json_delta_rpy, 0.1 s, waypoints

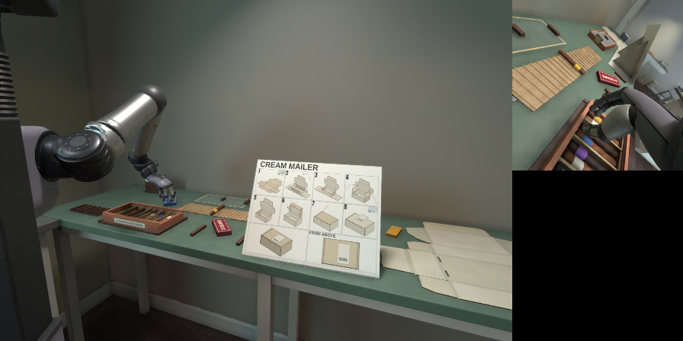R 451 -267 81, 14 -8 -99, -50 -87 -1, 22, tips 12 22 105, 20 56 106, 5 57 106, -8 33 55. Base. Camera -616 -473 411, 97 -14 -20, -14 -99 1

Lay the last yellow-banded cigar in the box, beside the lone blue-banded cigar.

{"arm": {"position": {"x": -2.8, "y": -106.8, "z": 0.0}, "rotation": {"roll": 1.2, "pitch": 2.9, "yaw": 0.0}, "thumb": {"thumb_x": 0.3, "thumb_y": 0.8, "thumb_z": 0.0}, "index": {"index_x": 0.0, "index_y": 0.4, "index_z": 0.0}, "middle": {"middle_x": 0.0, "middle_y": -0.4, "middle_z": 0.0}, "ring": {"ring_x": 0.0, "ring_y": 0.0, "ring_z": -0.5}}, "base": {"forward": 0.1, "left": 0.5, "turn_left": 0.0}}
